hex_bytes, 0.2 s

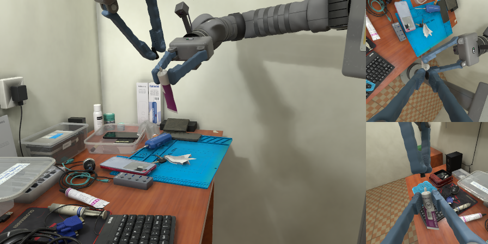R -36 59 619, -41 37 -83, -89 2 45, 21. L -57 5 578, 32 80 50, 70 -56 45, 9. Camera 359, 0 25 97, 100 0 0

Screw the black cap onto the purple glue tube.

800800800800800800DDE804804823800800800F23
